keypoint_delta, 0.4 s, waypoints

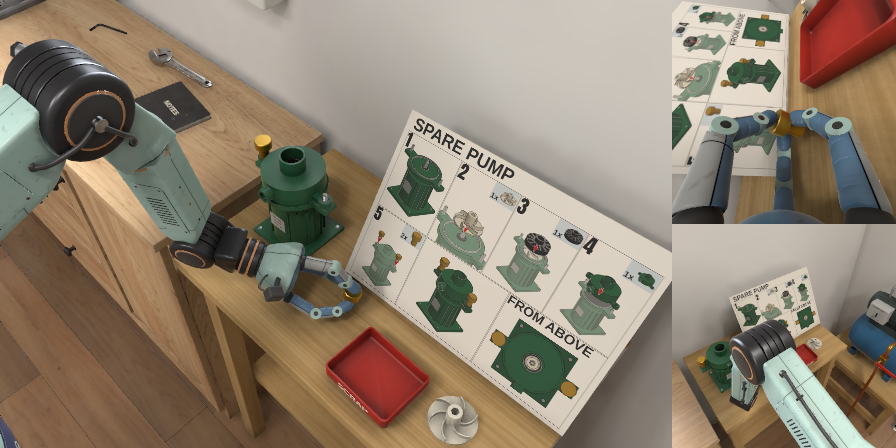R 8 803 556, 93 32 -21, -31 95 6, 17, tips 0 -17 145, 14 7 145, -14 8 145. Camera 1625, -1 75 66, 100 2 0

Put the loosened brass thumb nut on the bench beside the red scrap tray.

R500503499496515500505487498t500515493i485489491m514488491
